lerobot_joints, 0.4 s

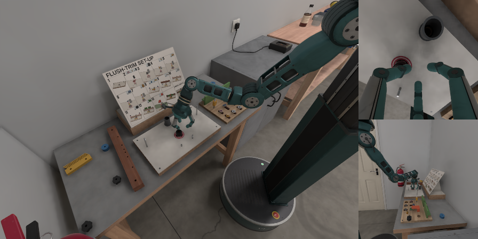R joints 10 26 76 34 -81 116, 569 -31 46, 4 -4 -100, -59 -80 0, 43, tips 0 -26 151, 27 16 153, -27 16 152. Torso joints 749. Base. Camera 489 555 709, 11 -68 -72, -99 -11 -5
{"j1.pos": 10.2, "j2.pos": 26.1, "j3.pos": 76.2, "j4.pos": 34.1, "j5.pos": -81.4, "j6.pos": 116.3, "grip.pos": 29, "thumb_x.pos": 0.0, "thumb_y.pos": -25.9, "thumb_z.pos": 151.4, "index_x.pos": 27.1, "index_y.pos": 15.7, "index_z.pos": 152.7, "middle_x.pos": -27.3, "middle_y.pos": 15.7, "middle_z.pos": 152.2, "t1.pos": 748.6, "forward.pos": 0.0, "left.pos": 0.0, "turn_left.pos": 0.0}

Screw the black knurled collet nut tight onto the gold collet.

{"j1.pos": 6.8, "j2.pos": 30.6, "j3.pos": 71.6, "j4.pos": 34.6, "j5.pos": -81.5, "j6.pos": 121.0, "grip.pos": 35, "thumb_x.pos": 0.0, "thumb_y.pos": -38.9, "thumb_z.pos": 154.4, "index_x.pos": 27.2, "index_y.pos": 15.3, "index_z.pos": 152.7, "middle_x.pos": -27.3, "middle_y.pos": 15.4, "middle_z.pos": 152.3, "t1.pos": 748.7, "forward.pos": 0.0, "left.pos": 0.0, "turn_left.pos": 0.1}
